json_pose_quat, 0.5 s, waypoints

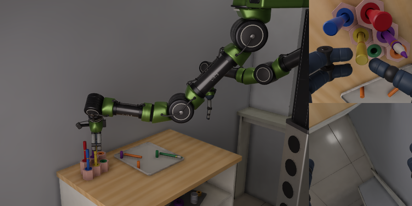R 640 131 150, 28 15 -95, 95 10 30, 126, tips 0 -75 146, 12 73 147, -12 73 147. L 349 763 123, 0 0 -100, 98 -17 0, 19, tips 0 19 130, 12 -18 130, -12 -17 131. Base. Camera -1053 940 781, 91 -28 -31, -30 -96 1
{"right": {"position": [0.640, 0.131, 0.150], "rotation": [0.056, 0.653, 0.741, 0.150], "gripper": 0.126, "thumb": [0.000, -0.075, 0.146], "index": [0.012, 0.073, 0.147], "middle": [-0.012, 0.073, 0.147]}, "left": {"position": [0.349, 0.763, 0.123], "rotation": [0.002, -0.766, -0.643, -0.001], "gripper": 0.019, "thumb": [0.000, 0.019, 0.130], "index": [0.012, -0.018, 0.130], "middle": [-0.012, -0.017, 0.131]}, "base": [0.000, 0.000, 0.000]}

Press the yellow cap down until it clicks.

{"left": {"position": [0.340, 0.769, 0.143], "thumb": [0.000, 0.018, 0.130], "index": [0.012, -0.018, 0.131]}}
